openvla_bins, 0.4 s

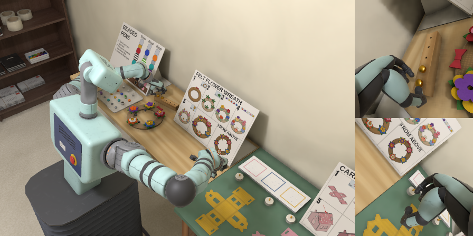R 175 230 1459, 1 74 67, 70 -48 53, 21, tips 13 16 91, 14 63 91, 5 37 62. L -107 -131 1978, 0 75 66, -98 12 -13, 15, tips 14 -20 91, 14 -58 92, 6 -36 62. Base. Camera 1253, 0 -75 -66

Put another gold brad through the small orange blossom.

128 128 128 128 128 128 66 128 128 128 128 128 128 128 128 128 128 133 133 128 128 128 45 128 127 128 128 129 128 128 128 128 128 128 128
